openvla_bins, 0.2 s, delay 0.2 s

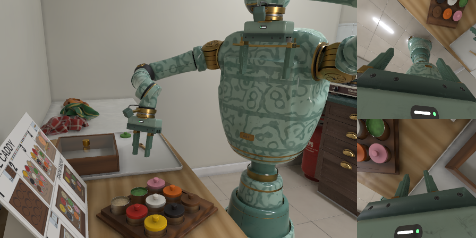R -128 114 957, -13 99 4, -91 -13 39, 36. L 217 -122 714, -2 96 28, -70 -22 68, 110. Base. Camera 1296, 2 -96 -27

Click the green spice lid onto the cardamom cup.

117 118 163 128 138 131 84 128 128 128 128 128 128 255 128 128 128
